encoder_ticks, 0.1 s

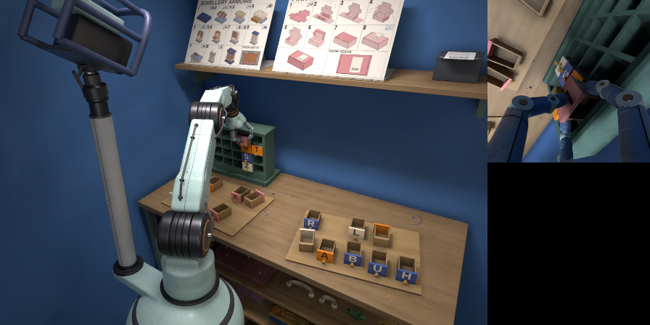R joints -27 46 49 -12 61 29, 668 298 260, 36 2 -93, 93 3 36, 39, tips 0 -11 141, 34 13 146, -34 13 146. Torso joints 307. Base. Camera -458 -532 871, 71 52 -47, 56 -82 -6
1739,2574,2610,1906,2740,2379,39,0,-11,141,34,13,146,-34,13,146,307,0,0,2048

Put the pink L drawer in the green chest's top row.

1738,2574,2610,1906,2740,2379,73,0,-39,145,47,25,146,-47,25,146,307,0,0,2048
